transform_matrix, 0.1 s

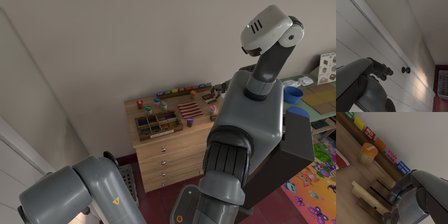R 220 -621 54, 5 -3 -100, 85 -52 6, 21, tips 16 28 123, 25 65 125, 6 65 125, -13 40 67. L 397 457 457, 0 0 -100, -100 0 0, 96, tips 17 13 122, 29 -106 123, 6 -107 125, -18 -107 121. Base. Camera 116 473 920, 30 -63 -72, -89 -45 2
right matrix: 0.521 0.852 0.051 0.220 0.854 -0.520 -0.026 -0.621 0.005 0.058 -0.998 0.054; gripper: 0.021; thumb: 0.016 0.028 0.123; index: 0.025 0.065 0.125; middle: 0.006 0.065 0.125; ring: -0.013 0.040 0.067
left matrix: 0.000 -1.000 0.000 0.397 -1.000 0.000 0.000 0.457 0.000 0.000 -1.000 0.457; gripper: 0.096; thumb: 0.017 0.013 0.122; index: 0.029 -0.106 0.123; middle: 0.006 -0.107 0.125; ring: -0.018 -0.107 0.121
base: 0.000 0.000 0.000

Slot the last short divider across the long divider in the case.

right matrix: 0.518 0.854 0.051 0.221 0.855 -0.517 -0.027 -0.620 0.003 0.057 -0.998 0.040; thumb: 0.016 0.027 0.123; middle: 0.006 0.064 0.125
left matrix: 0.000 -1.000 0.000 0.397 -1.000 0.000 0.000 0.458 0.000 0.000 -1.000 0.457
